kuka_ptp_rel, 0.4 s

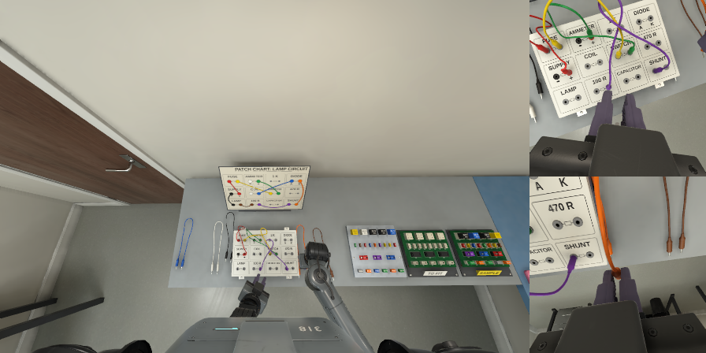R joints -34 9 -23 110 33 -91 -12, 128 -189 133, -29 -2 -96, 6 -100 0, 10. L joints -50 14 -51 117 42 -34 -27, 83 18 195, 39 -21 -90, -48 -88 0, 17. Torso joints 729. Base. Head 0 69. Camera 216 0 1016, 36 0 -93, 0 -100 0

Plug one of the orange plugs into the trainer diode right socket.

R: PTP_REL {A1 -4.69, A2 2.67, A3 -3.36, A4 7.59, A5 0.03, A6 13.90, A7 0.63}
R: GRIP(0.0)
L: PTP_REL {A1 1.85, A2 -0.36, A3 9.16, A4 8.05, A5 8.22, A6 -21.32, A7 -7.27}
